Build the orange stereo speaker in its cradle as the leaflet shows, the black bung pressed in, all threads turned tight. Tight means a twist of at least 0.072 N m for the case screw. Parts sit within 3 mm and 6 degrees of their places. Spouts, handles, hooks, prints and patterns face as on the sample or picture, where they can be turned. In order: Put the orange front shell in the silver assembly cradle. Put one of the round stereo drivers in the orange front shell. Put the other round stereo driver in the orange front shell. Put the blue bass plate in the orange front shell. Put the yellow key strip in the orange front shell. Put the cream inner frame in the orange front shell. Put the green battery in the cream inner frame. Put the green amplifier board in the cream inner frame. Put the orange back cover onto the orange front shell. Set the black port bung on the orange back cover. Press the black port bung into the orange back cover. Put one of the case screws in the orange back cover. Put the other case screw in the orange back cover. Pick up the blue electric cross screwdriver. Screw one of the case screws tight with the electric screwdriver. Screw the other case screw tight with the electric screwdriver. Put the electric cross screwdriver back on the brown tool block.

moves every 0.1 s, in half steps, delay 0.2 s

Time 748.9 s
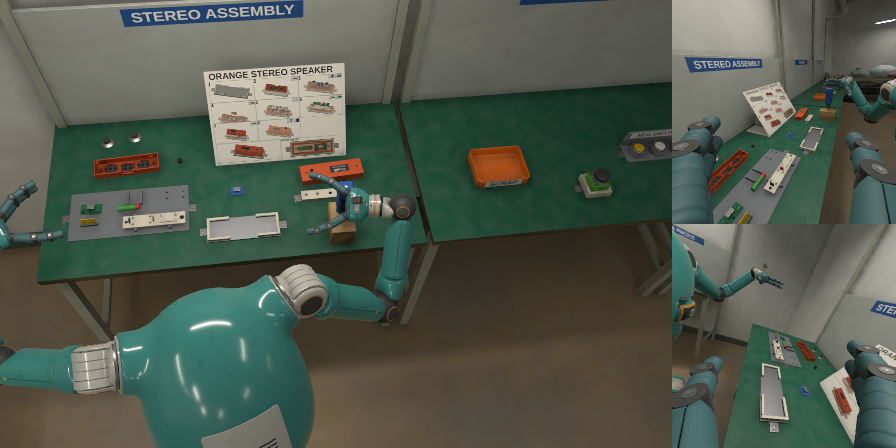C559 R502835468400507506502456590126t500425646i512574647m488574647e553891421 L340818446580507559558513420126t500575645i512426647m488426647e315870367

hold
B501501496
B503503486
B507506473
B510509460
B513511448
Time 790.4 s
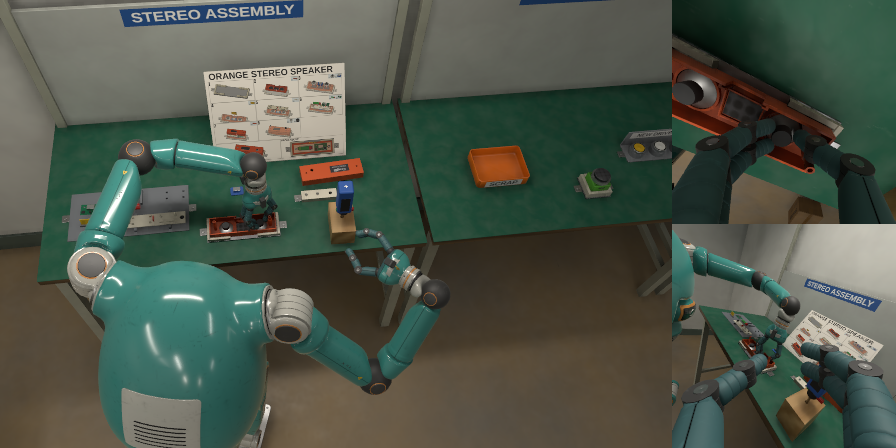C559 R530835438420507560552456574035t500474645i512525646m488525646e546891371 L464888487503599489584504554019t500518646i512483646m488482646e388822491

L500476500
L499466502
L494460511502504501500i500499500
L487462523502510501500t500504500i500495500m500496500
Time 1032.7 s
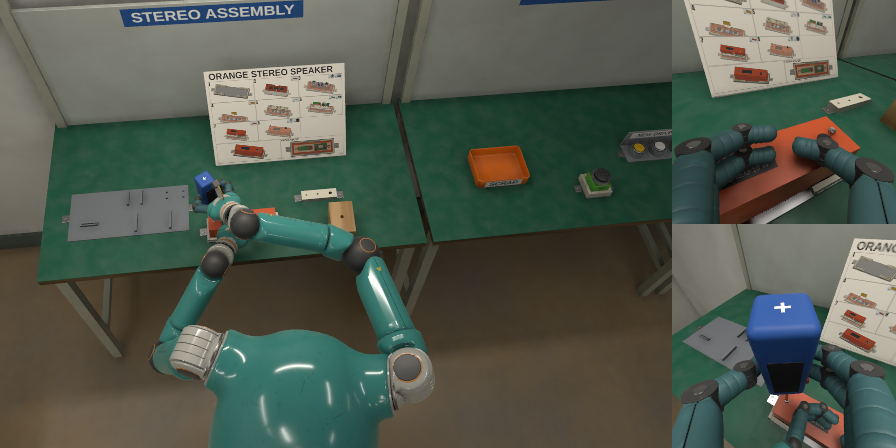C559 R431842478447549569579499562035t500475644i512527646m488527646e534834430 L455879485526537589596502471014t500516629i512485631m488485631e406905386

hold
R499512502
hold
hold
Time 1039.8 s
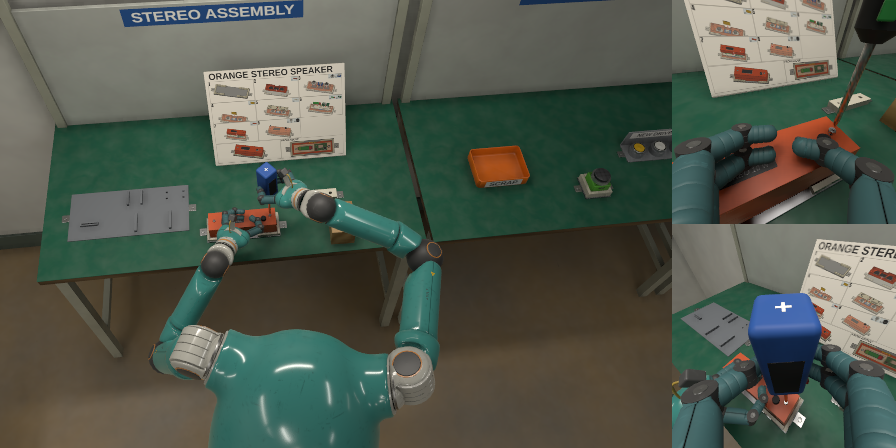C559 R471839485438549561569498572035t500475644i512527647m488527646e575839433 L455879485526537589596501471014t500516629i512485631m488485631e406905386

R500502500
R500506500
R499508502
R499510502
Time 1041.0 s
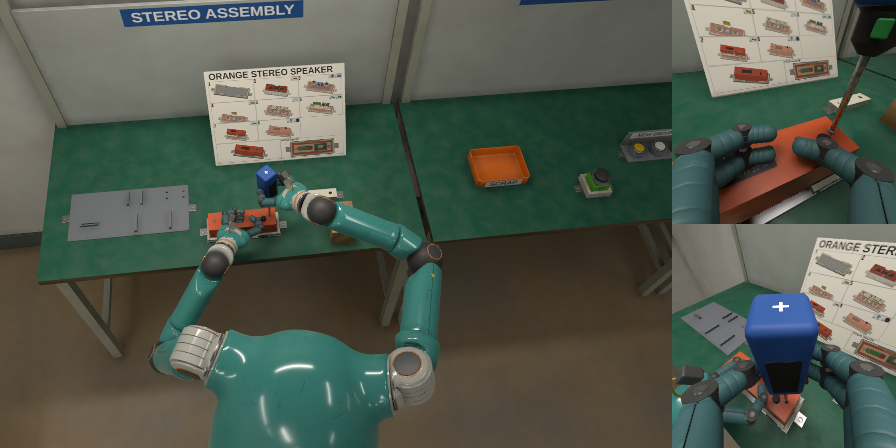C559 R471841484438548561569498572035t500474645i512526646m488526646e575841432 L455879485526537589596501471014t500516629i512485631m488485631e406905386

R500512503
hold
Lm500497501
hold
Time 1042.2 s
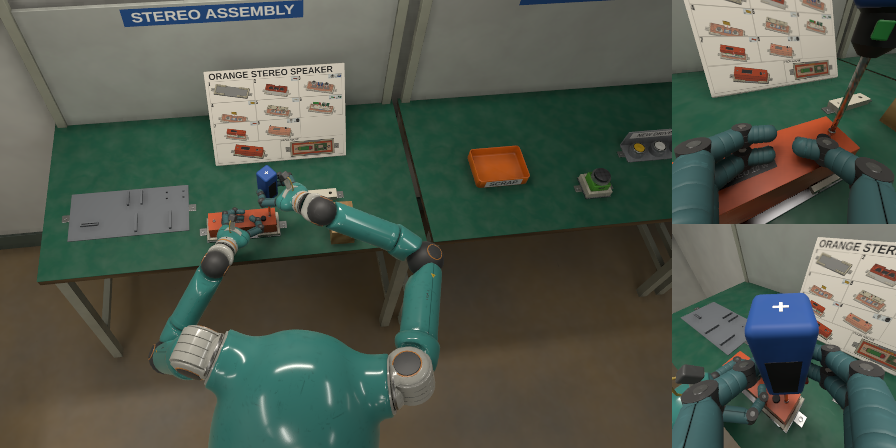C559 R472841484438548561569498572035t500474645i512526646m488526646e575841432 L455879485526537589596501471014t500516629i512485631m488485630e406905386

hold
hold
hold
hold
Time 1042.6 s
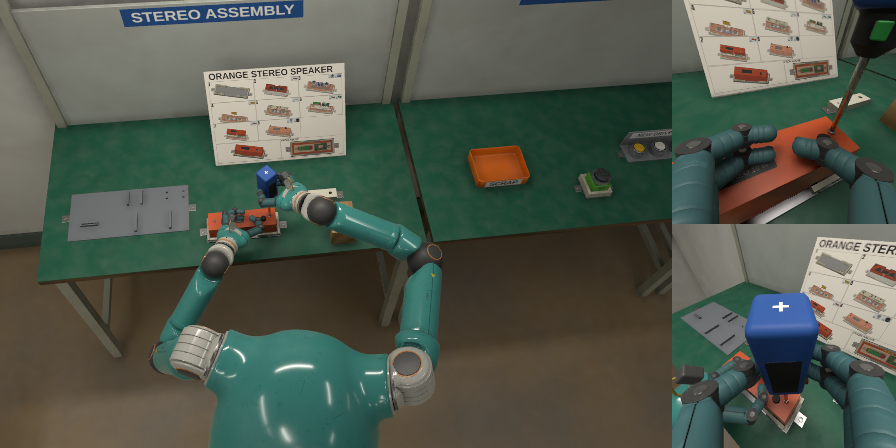C559 R471841484438548561569498572035t500474645i512526646m488526646e575841432 L455879485526537589596501471014t500516629i512485631m488485630e406905386

R500514503
hold
hold
Lm500498502
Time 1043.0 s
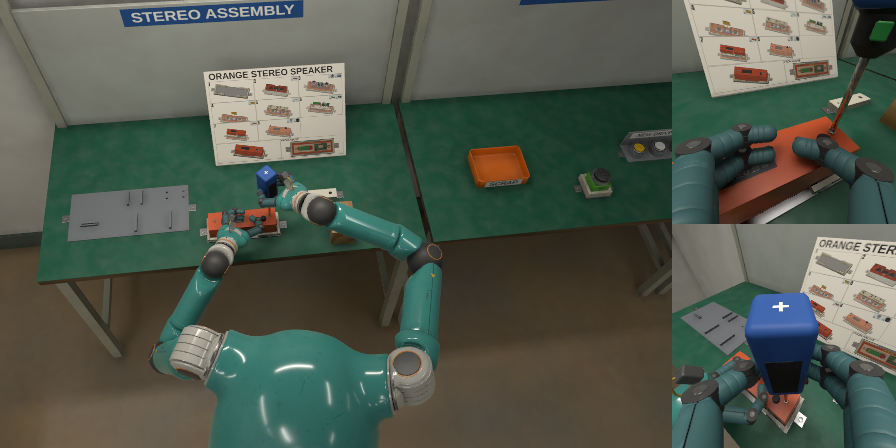C559 R471841484438548561569498572035t500474645i512526646m488526646e575841432 L455879485526537589596501471014t500516629i512485631m488485631e406905386

hold
hold
hold
hold
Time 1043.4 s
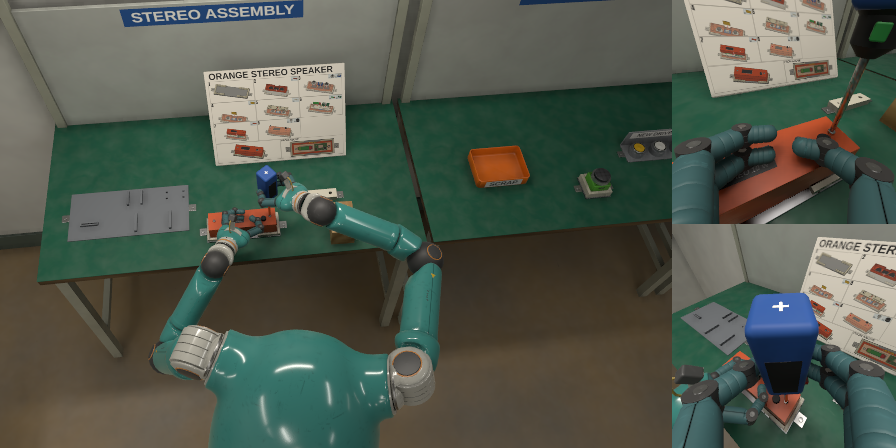C559 R471841484437548561569498572035t500474645i512526646m488526646e575842432 L455879485526537589596501471014t500516629i512485631m488485631e406905386

hold
R500514500
hold
hold
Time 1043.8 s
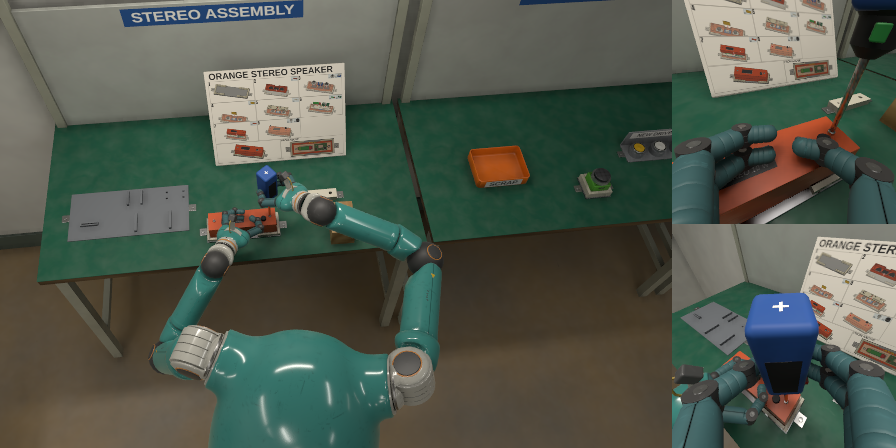C559 R471842484438548561569498572035t500474645i512526646m488526646e575842432 L455879485526537589596501471014t500516629i512485631m488485631e406905386

R500512503t500537482i500468486m500468486
hold
hold
R500512503
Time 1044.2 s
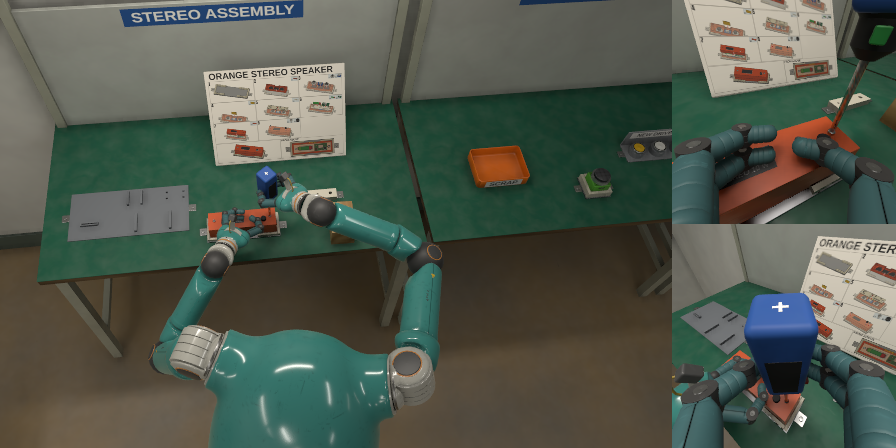C559 R471842484438548561569498572035t500474645i512526646m488526646e575842432 L455879485526537589596501471014t500516629i512485631m488485631e406905386

hold
hold
R500512503
hold
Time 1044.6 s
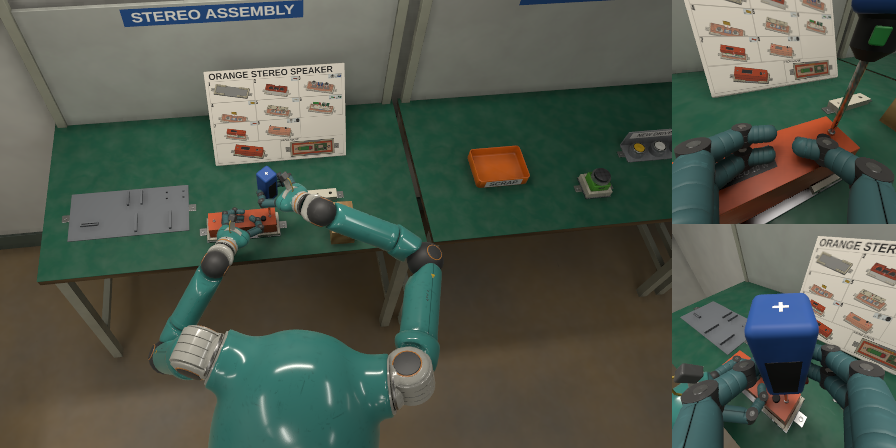C559 R471842484438548561569498572035t500474645i512526646m488526646e575842432 L455879485526537589596501471014t500516629i512485631m488485631e406905386

hold
hold
R500512503
R500514503
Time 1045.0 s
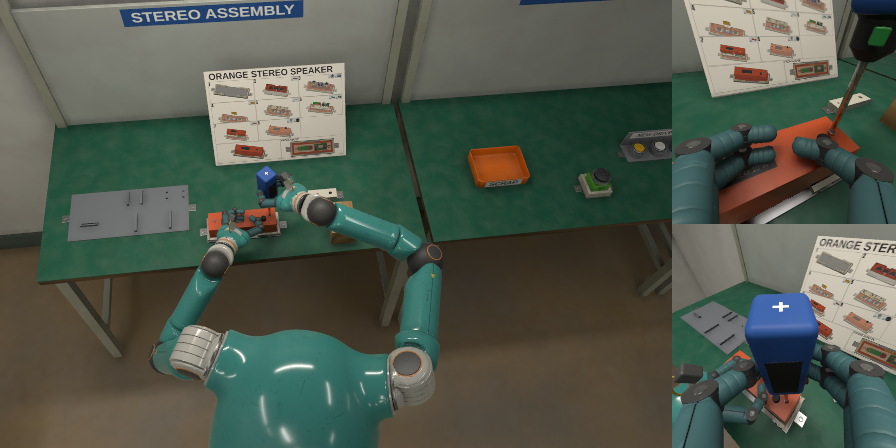C559 R471842484438548561569498572035t500474645i512526646m488526646e575842432 L455879485526537589596501471014t500516629i512485631m488485631e406905386

hold
R502514501
hold
hold
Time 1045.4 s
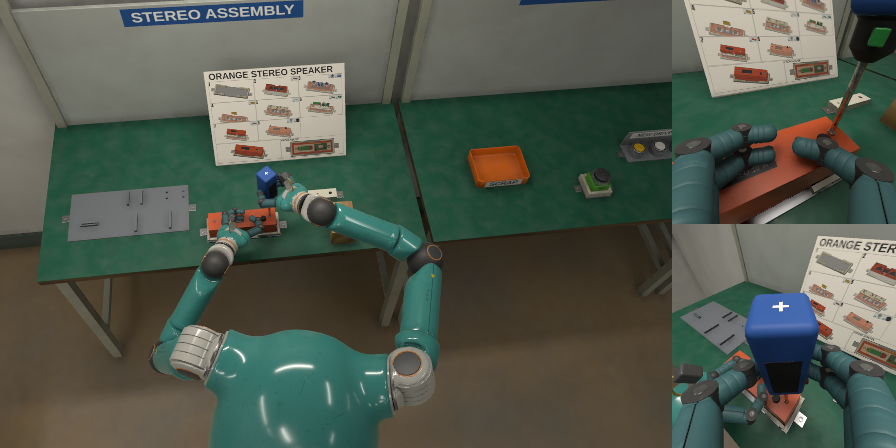C559 R471842484438548561569498572035t500474645i512526646m488526646e575842432 L455879485526537589596501471014t500516629i512485631m488485631e406905386

hold
hold
hold
Rt500535484m500466485
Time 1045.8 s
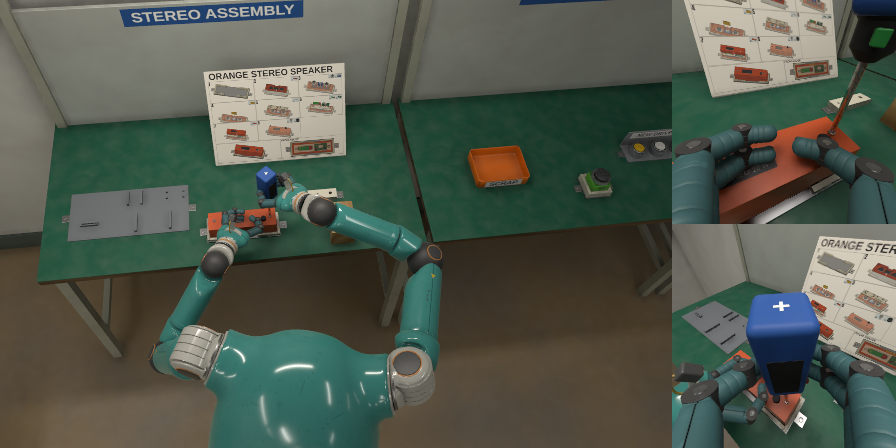C559 R471842484437548561568498573035t500474645i512526646m488526646e575842432 L455879485526537589596501471014t500516629i512485631m488485631e406905386

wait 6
Lm500497501
hold
hold
R502516501
hold
hold
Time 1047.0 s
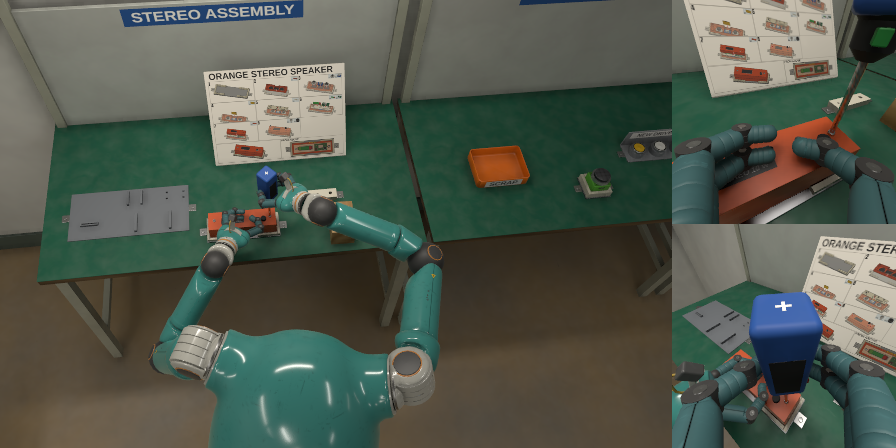C559 R471842484437548561568498573035t500475644i512527646m488527646e576842432 L455879485526537589596501471014t500516629i512485631m488485630e406905386

Lm500498502
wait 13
R503512503498504499500
R502510501498502499500
R502504501500498500500
R502500501500494500500
R503498503500490500500
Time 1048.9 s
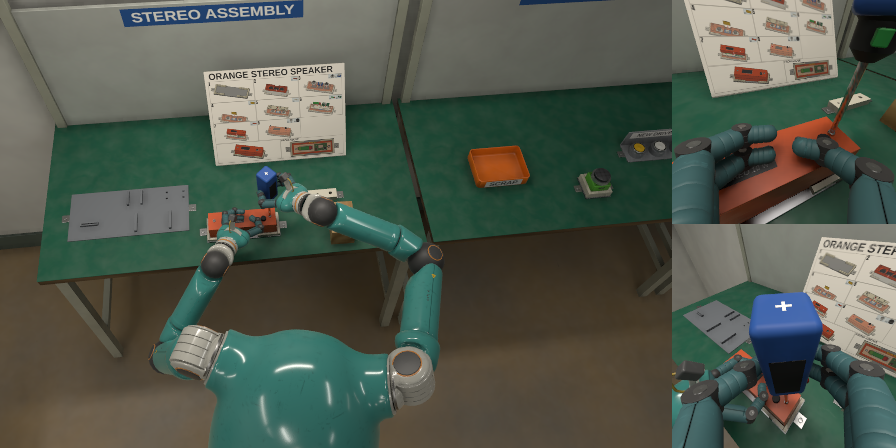C559 R471842484436548560567497574035t500475644i512527646m488527646e576842432 L455879485526537589596501471014t500516629i512485631m488485631e406905386

R503496503499490502500e508492499
R502492501500494500500
R500488500
R500484500
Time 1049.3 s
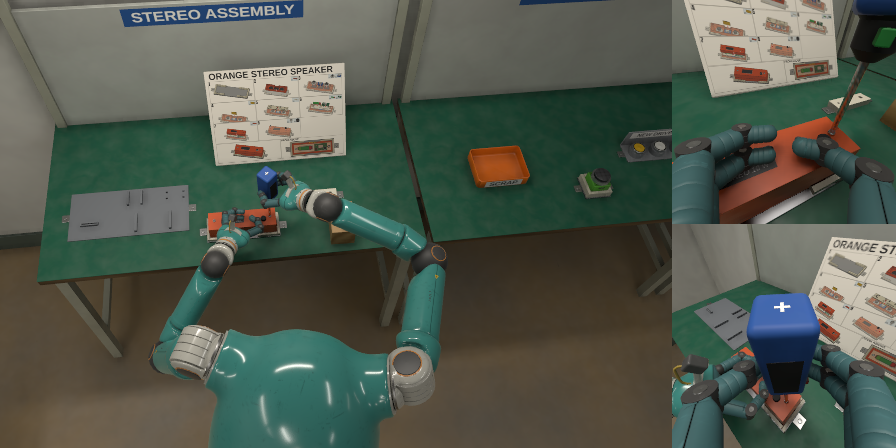C559 R472842484431548555561498579035t500474645i512526646m488526646e578842431 L455879485526537589596501471014t500516629i512485631m488485631e406905386

R500488500
hold
hold
hold
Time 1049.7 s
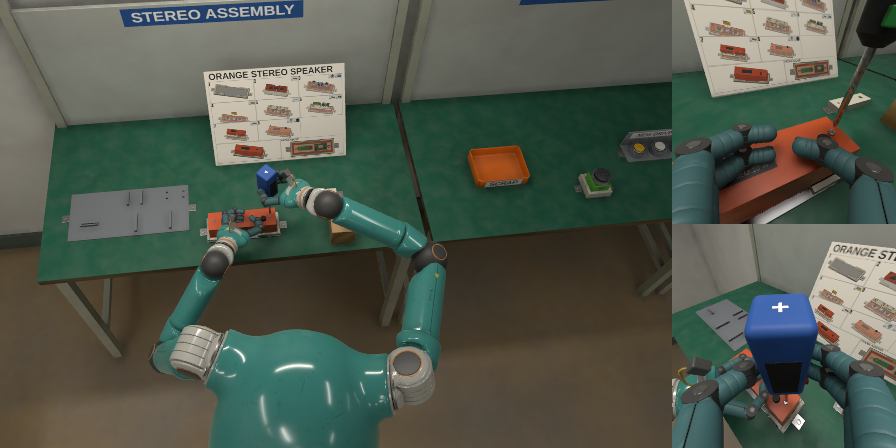C559 R472839484431548555561497579035t500474645i512526646m488526646e578840432 L455879485526537589596501471014t500516629i512485631m488485631e406905386

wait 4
R500494500 L499504502
R504488501499502502500 L499498502
R518482500499508502500 L492486501498502499500
R535482498500516500500 L483474499500506500500t500504500i500495500m500494501
R552484496500524500500 L464470496499512502500t500512500i500487500m500488499
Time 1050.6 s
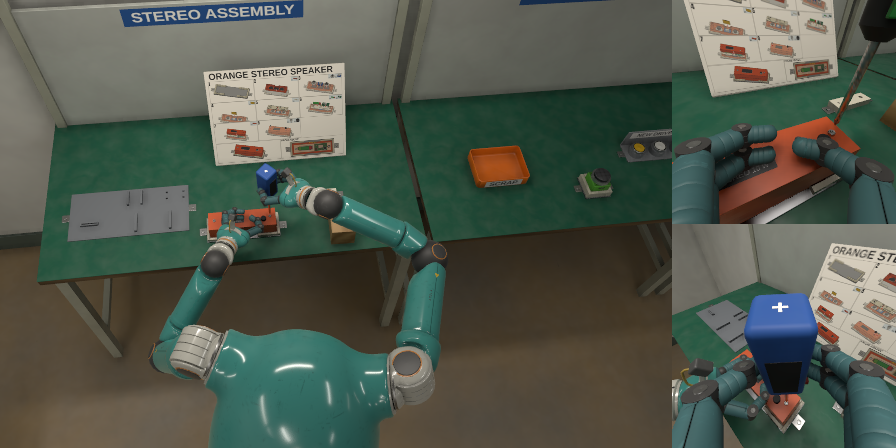C559 R472838484432548555562498579035t500474645i512526646m488526646e578839432 L455879485526538589596501471014t500516629i512485631m488485631e406905387

R567490498498530499500e535488490 L443474494496518502500t500518504i500480506m500481504
R574494499497534500500e539488488 L425480487493524502500t500518508i500481508m500483507e416450473
R578496497499534502500e537494486 L415484477492528504500t500511506m500489506e416446457
R579498498500534500500e534498487 L414486466492530504500e422444446
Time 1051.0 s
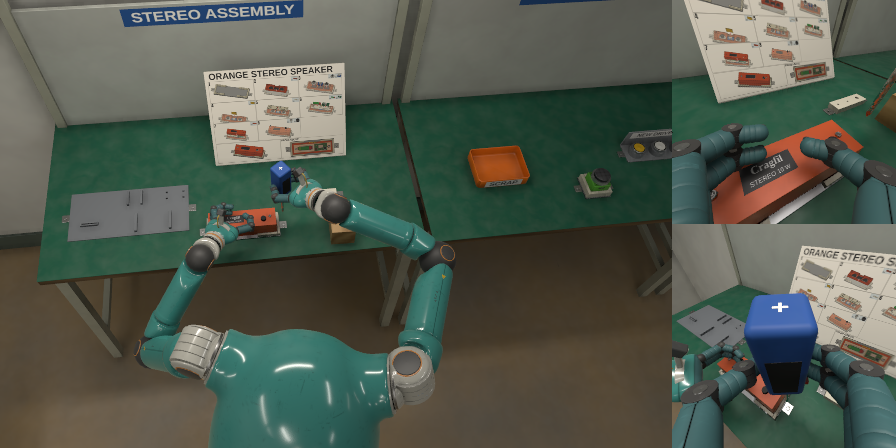C559 R483835484442548565574498567035t500474645i512526646m488526646e584838430 L447874484533540586593501463036t500527630i512474632m488473633e395899387

R579496498500536500500e530494489 L417484460492530504500e437446448
R578500497497536500500e527494489 L414486460492530504500e452454458
R577500498497536500500e525494489 L413486464493532505500e464460471
R575500500500534500500e523494488 L412486469493532505500t500501501e472462487
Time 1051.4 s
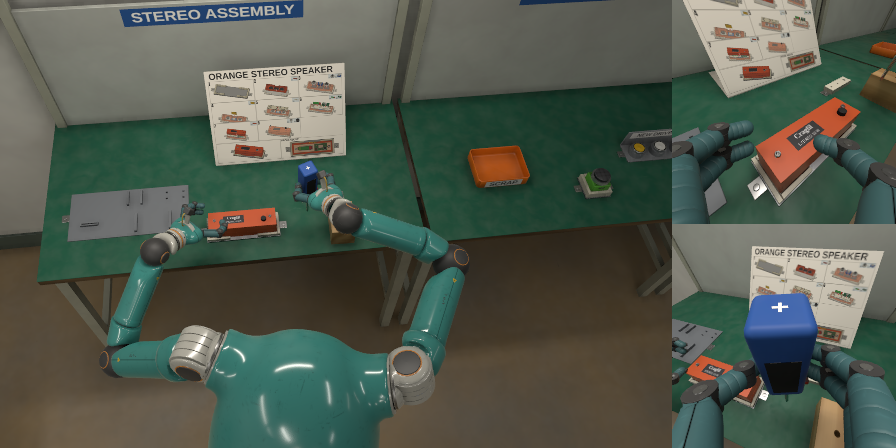C559 R501835484461548578589499545035t500474645i512526646m488526646e591837427 L429870477549546574583501444059t500538637i512462639m488462639e379887376

R571500499500532500500e522494489 L410484470493532505500e474462500
R558504499498526499500e514498493 L410484470495532506500
R543506499498520499500e509500495 L412486472495532506500
R524508499500512500500e505502497 L419488475495530506500
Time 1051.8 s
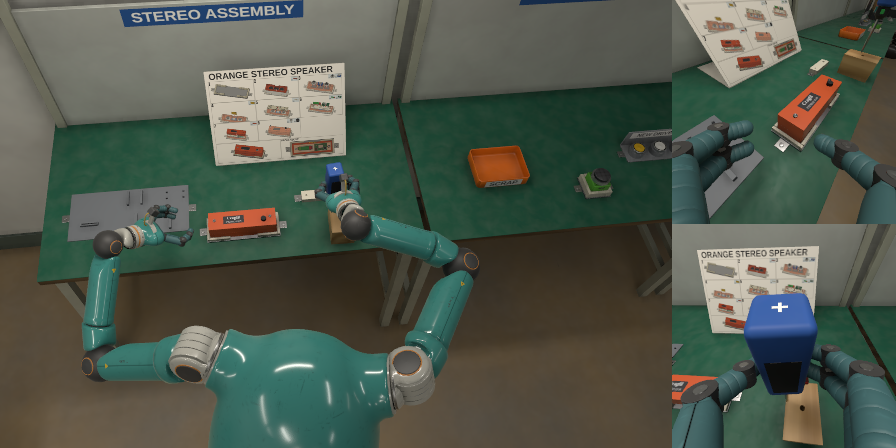C559 R518835484481549585598500521035t500474645i512526646m488526646e597836425 L409867469563551558568500426060t500539638i512462639m488462639e372878373

R508508499e505502497 L431490480496524507500
L450492485498516506500
R500500500 L471494491497510503500
L487500497
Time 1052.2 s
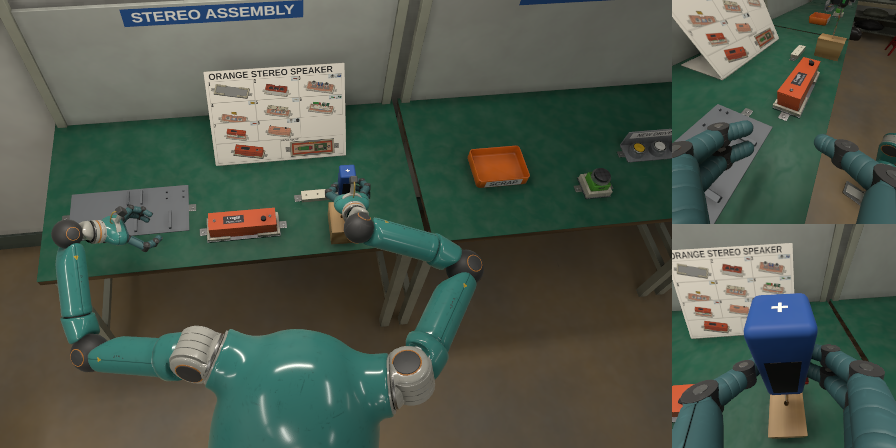C559 R524837484490549586599500512035t500474645i512526646m488526646e599836424 L392865463572556541550500413060t500539638i512462639m488462639e368869376

hold
hold
hold
hold
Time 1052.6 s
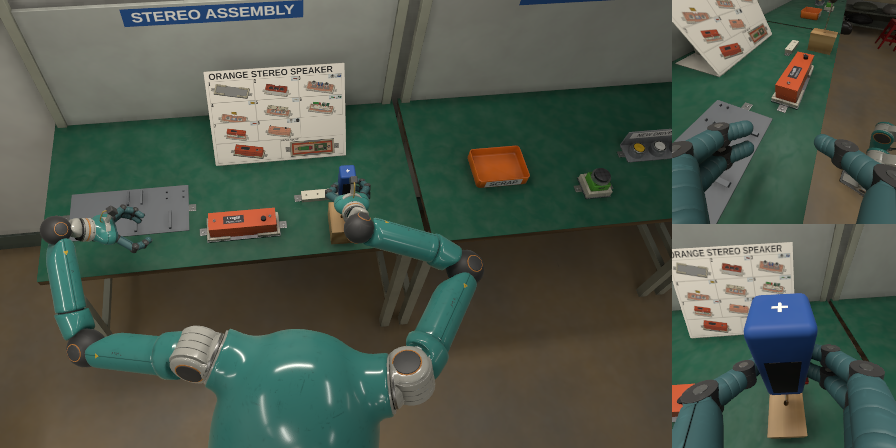C559 R524837484490549586599500512035t500474645i512526646m488526646e599836424 L388864462573557537546499411060t500539638i512462639m488462639e367866378

hold
R501498498
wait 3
R498498499
R498500499
R498504499
R498508499
R498512499
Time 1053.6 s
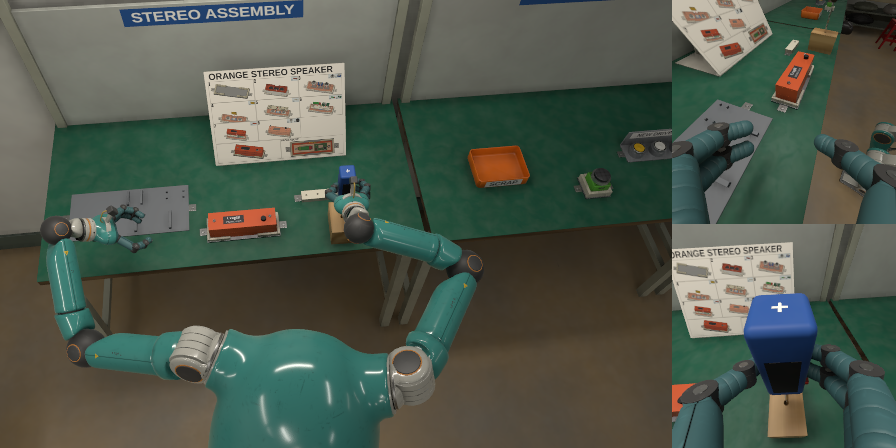C559 R524837484490549586599500512035t500474645i512526646m488526646e599836424 L388864462573557537546499411060t500539638i512462639m488462639e367866377

R498512499
R498510499
R498508499
R500504500
